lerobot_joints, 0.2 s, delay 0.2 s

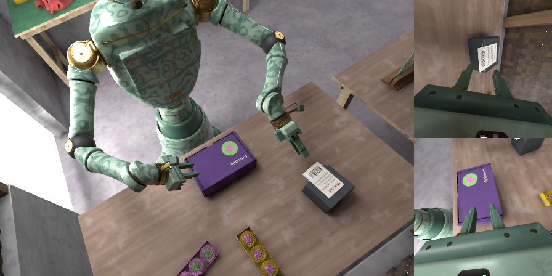R joints 64 35 -50 84 -109 90 -82, 548 -107 164, 0 72 -69, 100 1 0, 29. L joints 65 39 -67 89 37 -71 -21, 685 255 127, 80 11 -59, 60 -20 78, 45. Torso joints 315. Base. Camera 930 -140 945, -51 15 -85, 49 86 -14
{"right_j1.pos": 63.6, "right_j2.pos": 34.9, "right_j3.pos": -50.4, "right_j4.pos": 83.6, "right_j5.pos": -109.0, "right_j6.pos": 89.7, "right_j7.pos": -82.2, "right_grip.pos": 26, "left_j1.pos": 65.0, "left_j2.pos": 38.7, "left_j3.pos": -67.1, "left_j4.pos": 88.6, "left_j5.pos": 37.2, "left_j6.pos": -71.2, "left_j7.pos": -20.7, "left_grip.pos": 41, "t1.pos": 314.5, "forward.pos": 0.0, "left.pos": 0.0, "turn_left.pos": 0.0}

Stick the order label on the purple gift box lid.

{"right_j1.pos": 63.6, "right_j2.pos": 34.9, "right_j3.pos": -50.4, "right_j4.pos": 83.6, "right_j5.pos": -109.0, "right_j6.pos": 89.8, "right_j7.pos": -82.2, "right_grip.pos": 26, "left_j1.pos": 62.1, "left_j2.pos": 34.2, "left_j3.pos": -64.6, "left_j4.pos": 79.4, "left_j5.pos": 28.5, "left_j6.pos": -62.8, "left_j7.pos": -13.0, "left_grip.pos": 41, "t1.pos": 314.5, "forward.pos": -0.1, "left.pos": 0.2, "turn_left.pos": 0.0}
